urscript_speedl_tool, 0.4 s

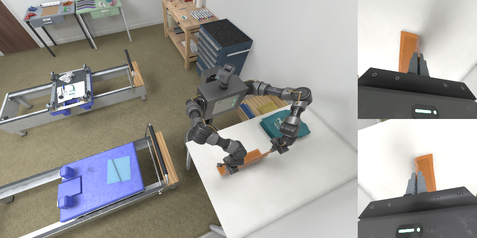R 322 1092 280, 0 100 1, -35 -1 94, 3. L 688 1092 416, 0 100 0, 35 0 -94, 3. Base. Camera 2081, -2 84 54, 100 2 0

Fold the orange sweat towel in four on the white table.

speedl(in_tool([-0.001, -0.057, 0.063, 0.00, 0.00, 0.00]), a=5) # right
rq_move(245) # right
speedl(in_tool([-0.002, 0.056, 0.062, 0.00, 0.00, 0.00]), a=5) # left
rq_move(247) # left
set_base([0.000, 0.000, 0.000])
